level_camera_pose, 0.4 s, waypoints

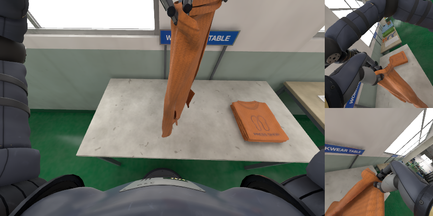R 160 70 448, 25 95 18, 76 -31 57, 2, tips 16 35 125, 21 51 126, 4 52 126, -13 48 122, -28 49 109. L 40 69 280, 30 95 7, -93 31 -21, 0, tips 15 -35 124, 22 -49 125, 3 -49 127, -13 -47 122, -28 -90 109. Base. Head 0 55. Camera 793, 0 82 57, 100 0 0
R540517362525595518576469557002t500500500i500500500m500500500r500500500l500500500 L510517320530595507407531479000t500500500i500500500m500500500r500500500l500500500 B500500500 E500500

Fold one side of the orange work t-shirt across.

R540517362525595518576469557000t501520493i499488495m500493496 Lt502482494i497510496m501507497r500500499 E499500
